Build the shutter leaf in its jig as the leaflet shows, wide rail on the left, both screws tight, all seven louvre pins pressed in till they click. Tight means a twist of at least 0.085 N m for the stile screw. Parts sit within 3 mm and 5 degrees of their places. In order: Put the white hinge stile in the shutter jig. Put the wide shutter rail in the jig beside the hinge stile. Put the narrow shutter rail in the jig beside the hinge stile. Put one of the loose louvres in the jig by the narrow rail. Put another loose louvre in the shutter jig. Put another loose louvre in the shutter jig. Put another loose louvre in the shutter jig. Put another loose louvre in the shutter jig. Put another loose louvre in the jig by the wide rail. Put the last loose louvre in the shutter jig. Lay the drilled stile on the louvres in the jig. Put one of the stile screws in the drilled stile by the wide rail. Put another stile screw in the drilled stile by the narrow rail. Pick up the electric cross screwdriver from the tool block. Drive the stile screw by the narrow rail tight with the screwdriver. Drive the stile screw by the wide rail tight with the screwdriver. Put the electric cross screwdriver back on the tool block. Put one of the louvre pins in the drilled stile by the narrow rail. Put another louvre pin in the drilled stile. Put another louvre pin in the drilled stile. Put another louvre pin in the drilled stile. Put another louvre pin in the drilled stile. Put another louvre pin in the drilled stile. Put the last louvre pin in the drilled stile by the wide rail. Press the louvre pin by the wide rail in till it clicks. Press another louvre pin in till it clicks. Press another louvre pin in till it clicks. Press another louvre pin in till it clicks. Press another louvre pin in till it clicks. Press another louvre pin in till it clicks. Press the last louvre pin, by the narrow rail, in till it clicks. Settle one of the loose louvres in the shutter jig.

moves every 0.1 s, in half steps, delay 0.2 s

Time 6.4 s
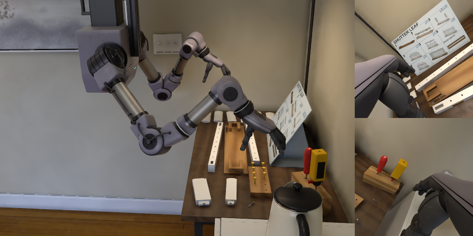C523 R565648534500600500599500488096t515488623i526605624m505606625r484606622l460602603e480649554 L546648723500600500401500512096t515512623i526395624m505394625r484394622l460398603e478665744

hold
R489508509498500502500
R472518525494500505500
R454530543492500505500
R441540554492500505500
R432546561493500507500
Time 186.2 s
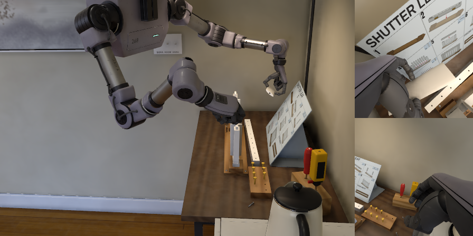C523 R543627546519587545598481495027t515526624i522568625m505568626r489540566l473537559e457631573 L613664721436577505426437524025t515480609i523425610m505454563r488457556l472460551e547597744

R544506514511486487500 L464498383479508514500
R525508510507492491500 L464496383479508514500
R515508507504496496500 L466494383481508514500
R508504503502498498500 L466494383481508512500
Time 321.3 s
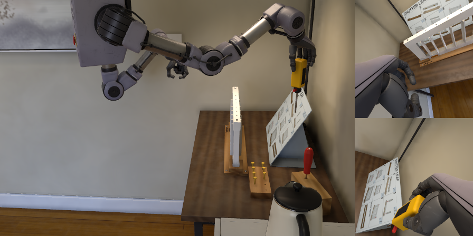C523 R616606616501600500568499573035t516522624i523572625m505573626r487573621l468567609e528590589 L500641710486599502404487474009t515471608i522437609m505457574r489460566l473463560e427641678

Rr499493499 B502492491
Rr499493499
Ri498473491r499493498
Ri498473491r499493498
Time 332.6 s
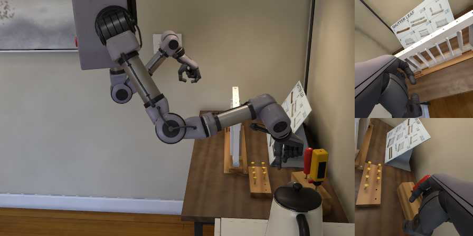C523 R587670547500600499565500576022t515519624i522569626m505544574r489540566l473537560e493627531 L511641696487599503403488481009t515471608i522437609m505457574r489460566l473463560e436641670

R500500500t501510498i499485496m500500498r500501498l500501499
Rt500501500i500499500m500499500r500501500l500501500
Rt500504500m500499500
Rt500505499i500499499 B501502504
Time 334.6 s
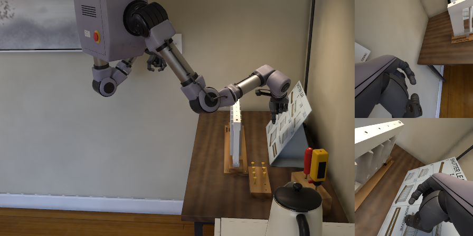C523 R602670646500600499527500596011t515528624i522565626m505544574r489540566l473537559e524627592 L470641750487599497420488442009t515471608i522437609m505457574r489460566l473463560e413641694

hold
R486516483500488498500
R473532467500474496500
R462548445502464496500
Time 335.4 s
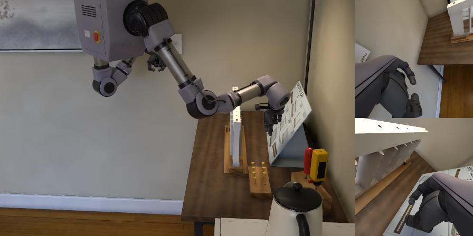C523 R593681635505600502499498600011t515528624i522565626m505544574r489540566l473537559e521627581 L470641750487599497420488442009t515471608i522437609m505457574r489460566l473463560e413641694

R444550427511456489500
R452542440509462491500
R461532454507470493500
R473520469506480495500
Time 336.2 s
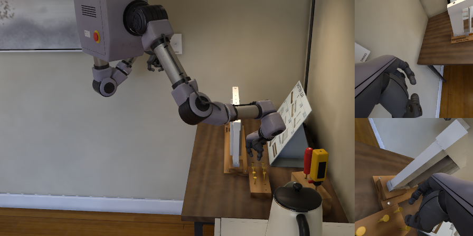C523 R576697612512598516453491588011t515528624i522565626m505544574r489540566l473537559e514623560 L470641750487599497420488442009t515471608i522437609m505457574r489460566l473463560e413641694

hold
hold
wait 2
R496516502
R494532505498500498500
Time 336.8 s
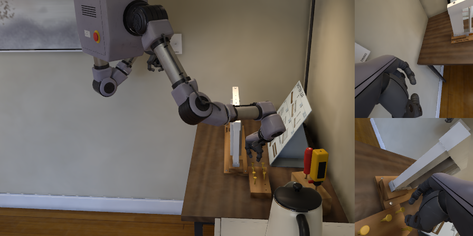C523 R576697612512598517452491587011t515528624i522565626m505544574r489540566l473537559e514623560 L470641750487599497420488442009t515471608i522437609m505457574r489460566l473463560e413641694

R495540507
R494538505
R496530502
R498520502
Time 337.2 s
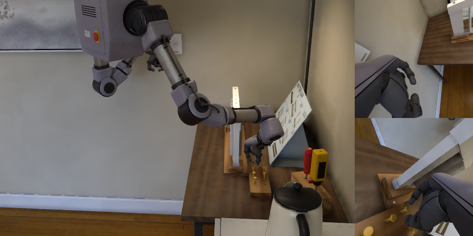C523 R575702613513598516452492587011t515528624i522565626m505544574r489540566l473537559e513625563 L470641750487599497420488442009t515471608i522437609m505457574r489460566l473463560e413641694

R500510500
hold
hold
hold
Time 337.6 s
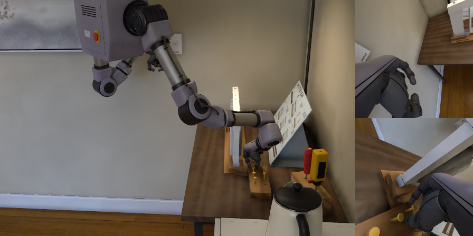C523 R575707613513598516452492587011t515528624i522565626m505544574r489540566l473537559e513626567 L470641750487599497420488442009t515471608i522437609m505457574r489460566l473463560e413641694

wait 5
Rt501504500i500497500
Rt500506500i499495500
hold
Rt500505500i500495500
Rt500504500i499495500
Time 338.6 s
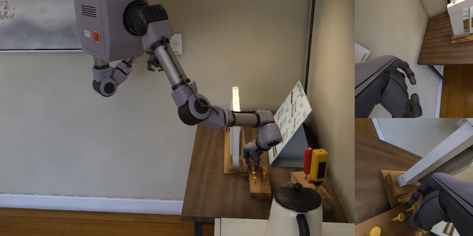C523 R574707613513598516452492587006t515532624i522562626m505544574r489540566l473537559e513626567 L470641750487599497420488442009t515471608i522437609m505457574r489460566l473463560e413641694

Rt500504500i499495500
Rt500505500i499494500
Rt500505500i499494500
Rt500503500i499495500
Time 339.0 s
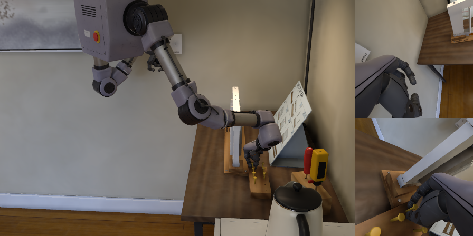C523 R575707613513598516452492587000t515537625i521556626m505544574r489540566l473537559e513626567 L470641750487599497420488442009t515471608i522437609m505457574r489460566l473463560e413641694

Rt501504498i500495497m500500499r500501499
R498502500t502508497i500493496m500500497r500500497l500500498
hold
R500496500t501509498i499492498m500500497r500500497l500500497
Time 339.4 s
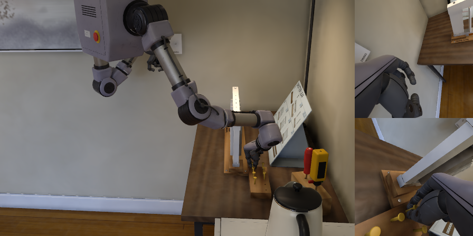C523 R575707613513598516452492587000t514538625i521553626m505544574r489540565l473537559e513626567 L470641750487599497420488442009t515471608i522437609m505457574r489460566l473463560e413641694

R500490500t502509498m500500497r500500497
R500482500m500500497r500500497l500500498
R500474500i499491497m500500497r500500497l500500498
R500470500
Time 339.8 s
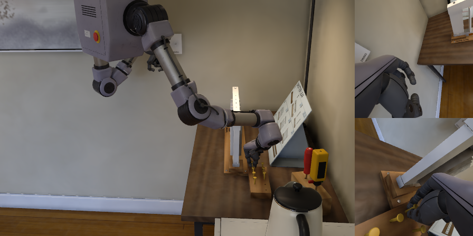C523 R574706613513598516452492587000t514539625i521553626m505544570r489540561l473537556e513626566 L470641750487599497420488442009t515471608i522437609m505457574r489460566l473463560e413641694

R500468498m500500497r500501498l500501498
R500474498
hold
Rm500501499r500502499l500501499
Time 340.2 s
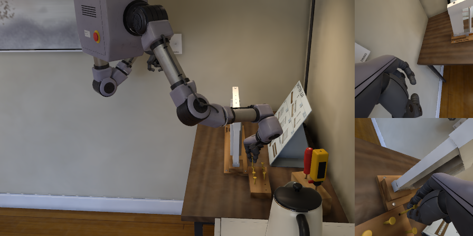C523 R574699613513598516452492587000t514539625i521553626m505544566r489540559l473538554e512624561 L470641750487599497420488442009t515471608i522437609m505457574r489460566l473463560e413641694

hold
hold
R509476505502496504500
R517450510503492506500
R525426514503488506500
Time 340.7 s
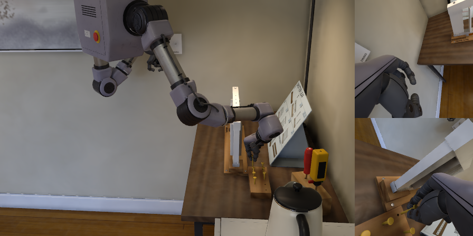C523 R574699613513598516452492587000t514539625i521553626m505545565r488543557l473539553e512624560 L470641750487599497420488442009t515471608i522437609m505457574r489460566l473463560e413641694

R520414516502486504500
R510398521502482502500
R501392526502478500500
R491388531500474498500
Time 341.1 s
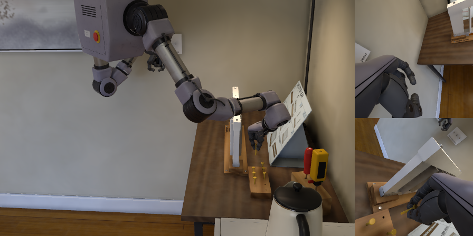C523 R578684615508598519446489583000t514539625i521553626m505545565r488543557l473539553e518620559 L470641750487599497420488442009t515471608i522437609m505457574r489460566l473463560e413641694

R481390536500472496500
R468394539500472496500
R456402541500474498500
R446418542500476498500
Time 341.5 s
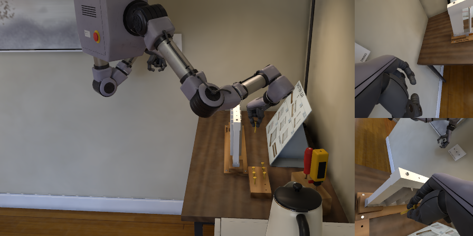C523 R576661622507598520431490572000t514539625i521553626m505545565r488543557l473539553e524614556 L470641750487599497420488442009t515471608i522437609m505457574r489460566l473463560e413641694

R440442538500476500500t504509497l500501500
R445476532500480502500
R458506522500484504500
R475522513500490502500
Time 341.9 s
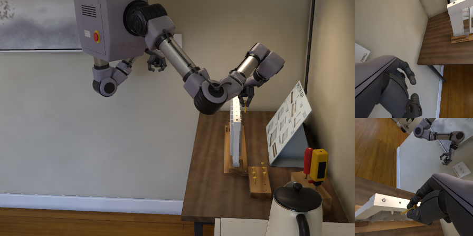C523 R565644630505598520419492558000t514539625i521553626m505545565r488543557l473539553e526612556 L470641750487599497420488442009t515471608i522437609m505457574r489460566l473463560e413641694

R488522505
R498516500
R500512500
R500506500
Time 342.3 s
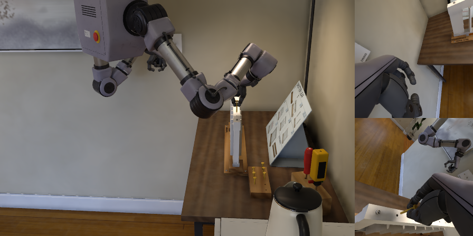C523 R559646633503598521415492552000t515539625i521553626m505545565r488543557l472540553e523617561 L470641750487599497420488442009t515471608i522437609m505457574r489460566l473463560e413641694

hold
hold
hold
hold
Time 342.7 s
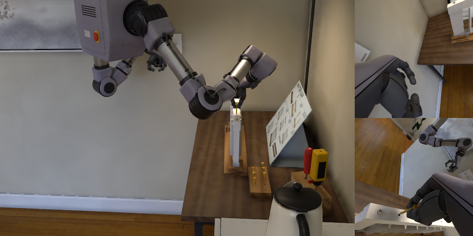C523 R559648633503598521415491552000t515539625i521553626m505545565r488543557l472540553e522618561 L470641750487599497420488442009t515471608i522437609m505457574r489460566l473463560e413641694

R502504500
R504508502
R502510502
R500508502
R500508500
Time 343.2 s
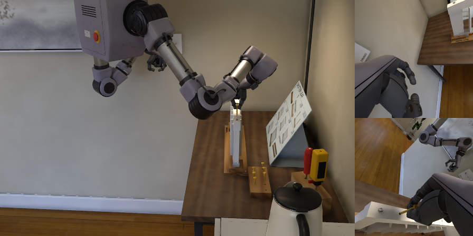C523 R560649633503598521415491552000t515539625i521553626m505545565r488543557l472540553e522619562 L470641750487599497420488442009t515471608i522437609m505457574r489460566l473463560e413641694

R500508500
R500510500
R500512500
R500512500
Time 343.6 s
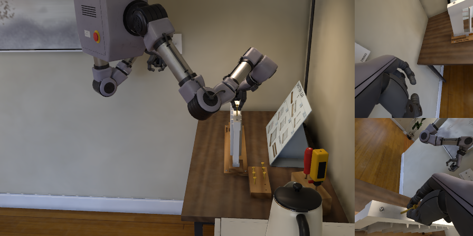C523 R560651633503598521415491552000t515539625i521553626m505545565r488543557l472540553e521620563 L470641750487599497420488442009t515471608i522437609m505457574r489460566l473463560e413641694

R500510498
R500508498
R500506500
hold
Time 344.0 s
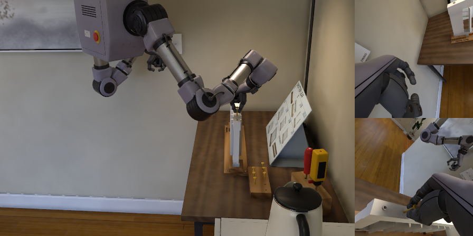C523 R560653633503598521415491552000t515539625i521553626m505545565r488543557l472540553e520621563 L470641750487599497420488442009t515471608i522437609m505457574r489460566l473463560e413641694

R500502500
hold
hold
Rt502507498i500494497
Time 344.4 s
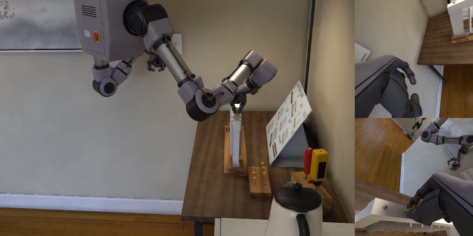C523 R560654633503598521415491552000t515539625i521553626m505545565r488543557l472540553e520621564 L470641750487599497420488442009t515471608i522437609m505457574r489460566l473463560e413641694

Rt501502499i500498499
Rt500499500i500501500
hold
Rt500499500i500501500
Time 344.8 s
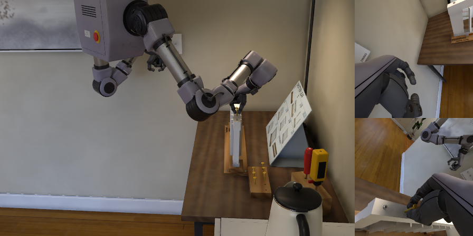C523 R560654633503598521415491552000t515538625i521554626m505545565r488543557l472540553e520621564 L470641750487599497420488442009t515471608i522437609m505457574r489460566l473463560e413641694

Rt500499500i500501500
Rt500497500i500503500
Rt501494500i501506500m500499503r500499502l500499502
Rt501492500i501509500m500499505r500499505l500499504
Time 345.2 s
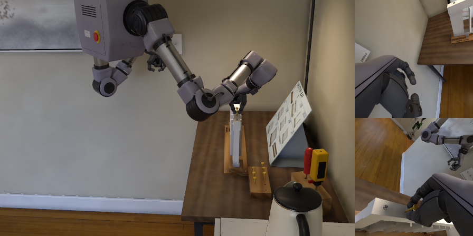C523 R560654633503598521415491552000t514537625i521555626m505545565r488543557l472540553e520621564 L470641750487599497420488442009t515471608i522437609m505457574r489460566l473463560e413641694

Rt501492500i501508500m500500506r500499505l500499504
Rt500496500m500500506r500499505l500499504
Rr500499504l500499503
Rr500499503
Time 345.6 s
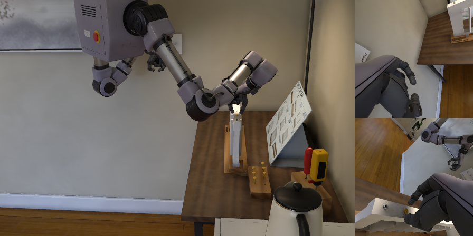C523 R560654633503598521415491552011t515528625i522564626m505544570r488541562l473539557e520621564 L470641750487599497420488442009t515471608i522437609m505457574r489460566l473463560e413641694

Rm500500501
Ri500500499
hold
R500496500
R500480500
R506464497
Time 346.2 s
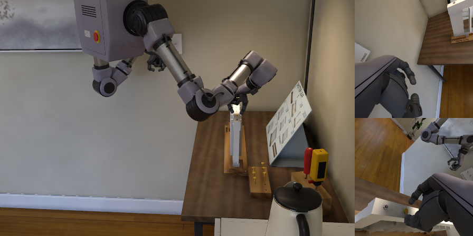C523 R560654633503598521415491552012t515528625i522565625m505544574r489540566l473538559e520621564 L470641750487599497420488442009t515471608i522437609m505457574r489460566l473463560e413641694

R527464489500506502500
R550480479500514504500
R567516467500522504500
R570554459500526502500
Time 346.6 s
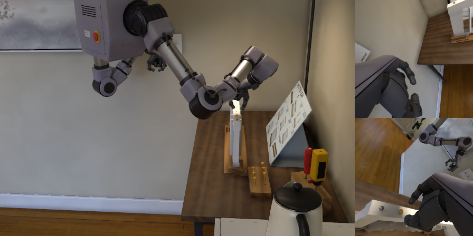C523 R562648632503598521416491553012t515528625i522565625m505544574r489540566l473538559e523618561 L470641750487599497420488442009t515471608i522437609m505457574r489460566l473463560e413641694

R562582458500526502500
R552598457500526500500
R538608460500526500500
R526614461500526498500
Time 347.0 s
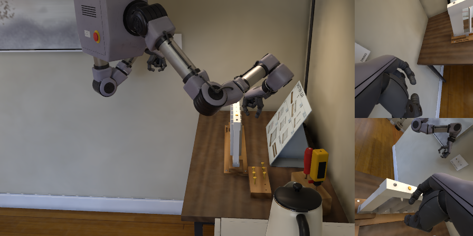C523 R576657625503598520426489567012t515528625i522565625m505544574r489540566l473538559e526615560 L470641750487599497420488442009t515471608i522437609m505457574r489460566l473463560e413641694

R519610464500526496500
R515600466498524496500
R513586471498520496500
R510566479498514496500
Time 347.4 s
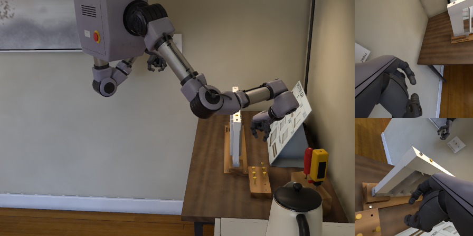C523 R583680617507598520440488579012t515528625i522565625m505544574r489540566l473538559e523619563 L470641750487599497420488442009t515471608i522437609m505457574r489460566l473463560e413641694

R506546483498510496500
R503528490498508498500
R503518494
R502510498500502498500
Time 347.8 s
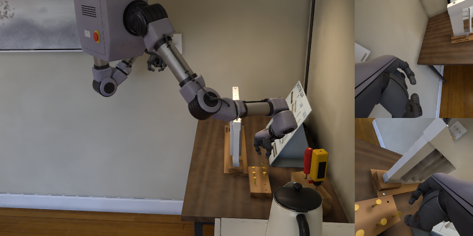C523 R585694611511598518450490586012t515528625i522565625m505544574r489540566l473538559e522621566 L470641750487599497420488442009t515471608i522437609m505457574r489460566l473463560e413641694

hold
hold
hold
R500516504
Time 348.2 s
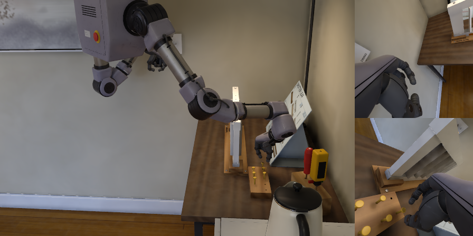C523 R585697610512598517452491587012t515528625i522565625m505544574r489540566l473538559e522622567 L470641750487599497420488442009t515471608i522437609m505457574r489460566l473463560e413641694

R499532506
R497538508
R496534504
R498528502
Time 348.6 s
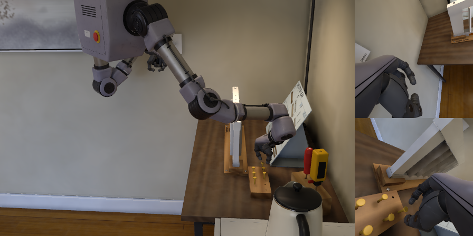C523 R585700611512598517452491587012t515528625i522565625m505544574r489540566l473538559e522623570 L470641750487599497420488442009t515471608i522437609m505457574r489460566l473463560e413641694

R498522500
R498512500
hold
hold
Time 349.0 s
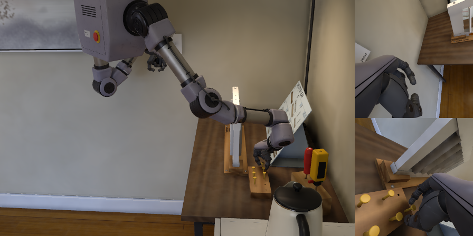C523 R585706612512598517452491587012t515528625i522565625m505544574r489540566l473538559e524624575 L470641750487599497420488442009t515471608i522437609m505457574r489460566l473463560e413641694

hold
Rt500503499
Rt500506499i500496500
Rt500506500
hold
Rt500503500i500496500
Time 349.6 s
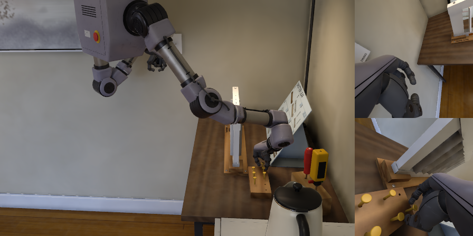C523 R585707612512598517452491587009t515530624i522564625m505544574r489540566l473538559e523624575 L470641750487599497420488442009t515471608i522437609m505457574r489460566l473463560e413641694

Rt500504500i500496500
Rt500505500i500496500
Ri500496500
Rt500505500i500496500
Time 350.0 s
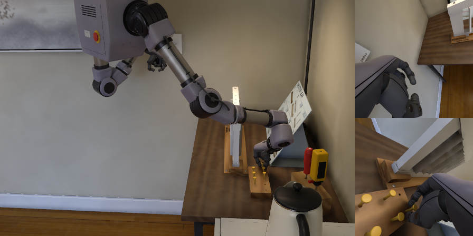C523 R585707612512598517452491587001t515535624i522559625m505544574r489540566l473538559e523624575 L470641750487599497420488442009t515471608i522437609m505457574r489460566l473463560e413641694

Rt500500499i500496500
R500500502i500495500
R500494502t500505499i500497499
R500486500t501508498i500497498m500500498r500500498l500500498
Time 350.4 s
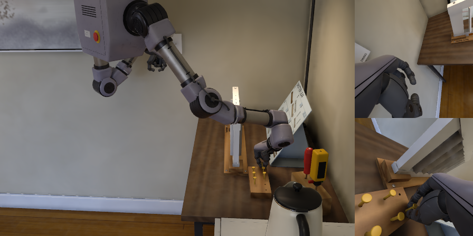C523 R585707612512598517452491587000t515538625i521555626m505544574r489540566l473538559e523624575 L470641750487599497420488442009t515471608i522437609m505457574r489460566l473463560e413641694

R502476498t501509498m500500497r500500497
R502472500i500496498m500500497l500500497
R500470500t501505499i500494498m500500497r500500497
R500470500m500500497l500500498
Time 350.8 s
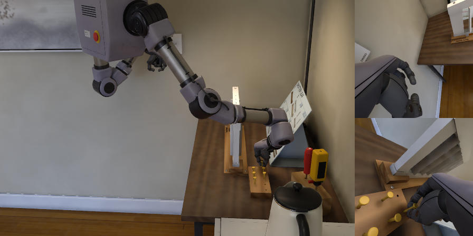C523 R585704612512598517452491587000t515540624i521555625m505544572r489540564l473538558e523624573 L470641750487599497420488442009t515471608i522437609m505457574r489460566l473463560e413641694

R500482500m500500497r500501498l500501498
R500494500r500501498
Rm500500498
Rt502506498
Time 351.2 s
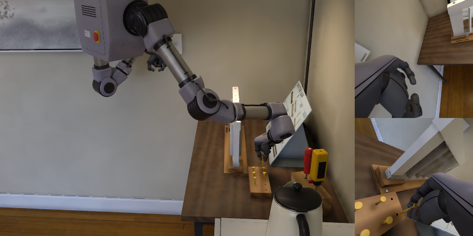C523 R585699612513598517452491587000t514540624i521555625m505544568r489540561l473538555e521623568 L470641750487599497420488442009t515471608i522437609m505457574r489460566l473463560e413641694

R500496502r500500499l500500499
R495476515500496502500i500494498
R491454527500492502500i499493497m500500499r500501499
R488434537502490502500
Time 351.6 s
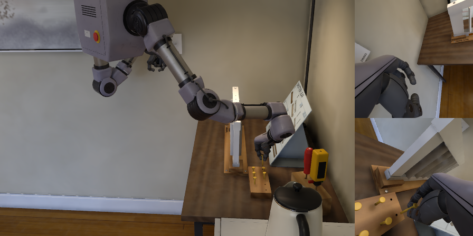C523 R585698612512598517452491587000t515541624i521555625m505544566r488541559l473539554e521623568 L470641750487599497420488442009t515471608i522437609m505457574r489460566l473463560e413641694

R484418546502490502500t501506498l500501499
R483408550500492500500r500500499
R481396554498492500500m500501499
R480394556498494498500t502507498
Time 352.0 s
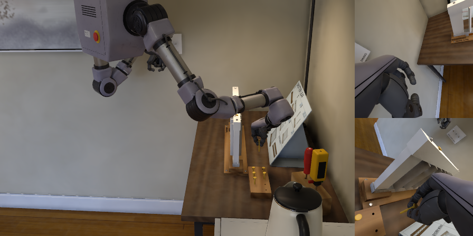C523 R582683621510598518446490583000t515540624i521554625m505544566r488542558l472539553e520622565 L470641750487599497420488442009t515471608i522437609m505457574r489460566l473463560e413641694

R478394557498498496500
R469396555498502496500
R461400554500506498500
R451414553502508500500
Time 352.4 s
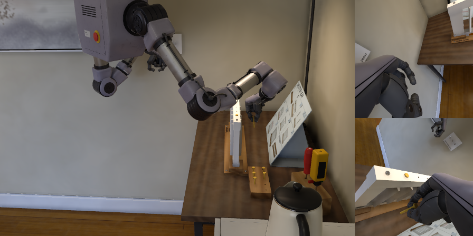C523 R577660632512598516443494582000t514541624i521554625m505545565r488542558l472540552e521620562 L470641750487599497420488442009t515471608i522437609m505457574r489460566l473463560e413641694

R445434550502510504500
R444468542505510506500
R455498531504510504500
R472518517
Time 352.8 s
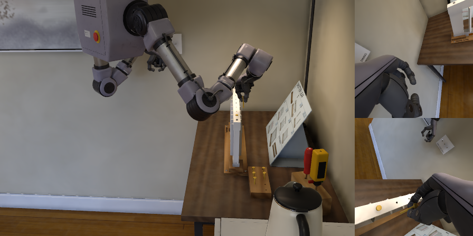C523 R566643643513598516448493585000t514541624i521555625m505545565r488542558l472540552e520621563 L470641750487599497420488442009t515471608i522437609m505457574r489460566l473463560e413641694

R489522507
R500518500
R500512500
R500506500
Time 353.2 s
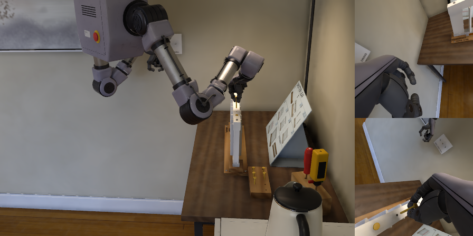C523 R561647646512598517451491587000t514541624i521555625m505545565r488542558l472540552e515625566 L470641750487599497420488442009t515471608i522437609m505457574r489460566l473463560e413641694

hold
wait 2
R500500500500502500500
R500504498
R500508498
